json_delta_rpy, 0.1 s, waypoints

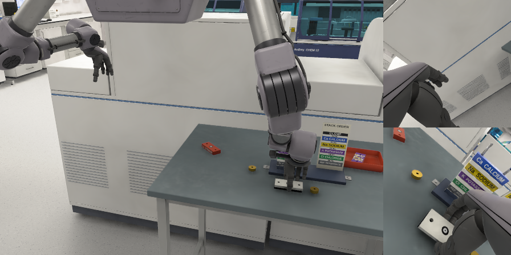R 194 -386 20, 0 0 -100, 100 5 0, 41, tips 15 19 124, 23 75 126, 5 75 126, -13 75 122, -34 74 110. L 397 395 289, 0 0 -100, -100 0 0, 96, tips 15 12 123, 26 -105 124, 5 -106 125, -16 -106 122, -40 -102 103. Base. Camera -837 -344 628, 89 26 -38, 27 -96 -1

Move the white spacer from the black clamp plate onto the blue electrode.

{"right": {"position": {"x": 0.1, "y": -0.1, "z": 0.2}, "rotation": {"roll": -0.5, "pitch": 0.2, "yaw": -0.8}, "grip": 0.25, "thumb": {"thumb_x": 2.8, "thumb_y": 30.5, "thumb_z": -8.8}, "index": {"index_x": -1.1, "index_y": -16.8, "index_z": -3.3}, "middle": {"middle_x": 0.0, "middle_y": -9.5, "middle_z": -2.4}, "ring": {"ring_x": 1.0, "ring_y": -6.0, "ring_z": 0.0}, "little": {"little_x": 1.0, "little_y": -4.0, "little_z": 0.0}}, "left": {"position": {"x": 0.0, "y": 0.3, "z": 0.0}}, "base": {"forward": 0.4, "left": -0.6, "turn_left": 0.0}}
